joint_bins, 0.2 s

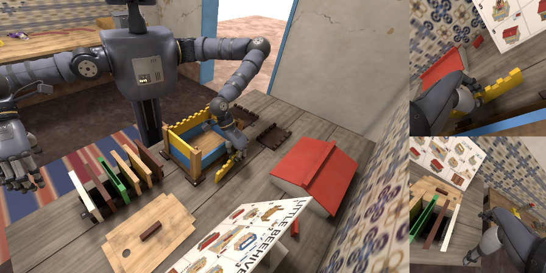R joints 1 87 18 120 78 -76 30, 456 -406 223, 0 0 -100, 100 0 0, 96, tips 15 -12 123, 21 106 124, 4 106 125, -13 107 122, -28 104 102. L joints 104 37 -123 111 53 -70 108, 556 184 57, 0 0 -100, -92 -38 0, 6, tips 15 -37 124, 24 -57 125, 6 -57 125, -9 -40 62, -21 -40 56. Torso joints 633. Base. Camera 932 -188 635, -63 38 -67, 49 87 4

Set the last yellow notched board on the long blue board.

128 127 128 128 128 127 128 255 128 128 128 128 128 128 128 128 128 128 128 128 128 128 128 136 131 133 131 138 123 121 0 128 128 128 128 128 128 128 129 127 128 128 127 128 129 127 128 128 128 128
